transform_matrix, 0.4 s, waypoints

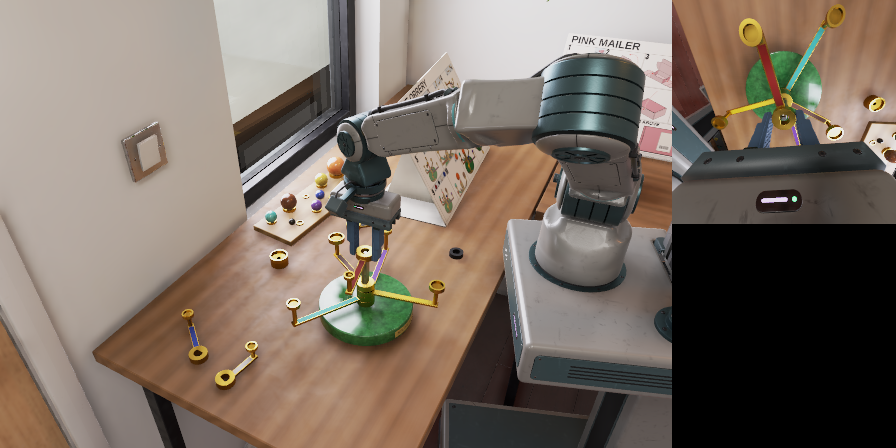R 437 69 152, 0 0 -100, 95 -32 0, 33. Base. Camera 338 831 758, 16 -80 -58, -98 -17 -3
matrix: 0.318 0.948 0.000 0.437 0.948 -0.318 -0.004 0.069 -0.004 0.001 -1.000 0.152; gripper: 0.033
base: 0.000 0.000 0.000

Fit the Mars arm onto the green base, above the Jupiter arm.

matrix: 0.318 0.948 0.001 0.436 0.948 -0.318 0.003 0.069 0.003 0.000 -1.000 0.121; gripper: 0.000
